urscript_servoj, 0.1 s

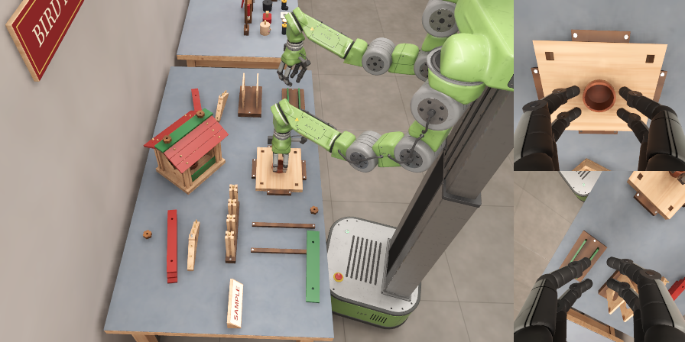R joints 10 -7 72 40 132 132 69, 528 -274 201, 0 0 -100, 60 80 0, 22, tips 18 -19 147, 18 19 146, -18 19 146, -18 -19 147. L joints -23 0 37 54 36 -111 -16, 486 31 52, 0 0 -100, -26 96 0, 56, tips 19 36 146, 18 -36 146, -18 -36 146, -18 36 147. Torso joints 829. Base. Camera 290 1022 1254, 17 -60 -78, -96 -29 1
servoj([0.1701, -0.1211, 1.2580, 0.6935, 2.2983, 2.3100, 1.2039]) # right
rq_move(210) # right
set_thumb([0.018, -0.019, 0.147]) # right
set_index([0.018, 0.019, 0.146]) # right
set_middle([-0.018, 0.019, 0.146]) # right
set_ring([-0.018, -0.019, 0.147]) # right
servoj([-0.3928, 0.0032, 0.6477, 0.9388, 0.6256, -1.9379, -0.2815]) # left
rq_move(141) # left
set_thumb([0.019, 0.036, 0.146]) # left
set_index([0.018, -0.036, 0.146]) # left
set_middle([-0.018, -0.036, 0.146]) # left
set_ring([-0.018, 0.036, 0.147]) # left
set_torso([0.829])
set_base([0.000, 0.000, 0.0000])

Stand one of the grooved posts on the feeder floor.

rq_move(211) # right
set_index([0.018, 0.019, 0.147]) # right
set_middle([-0.018, 0.019, 0.147]) # right
servoj([-0.3927, -0.0050, 0.6669, 0.9438, 0.6392, -1.9641, -0.2684]) # left
set_thumb([0.019, 0.036, 0.147]) # left
set_middle([-0.018, -0.037, 0.146]) # left
set_base([0.000, 0.000, -0.0002])
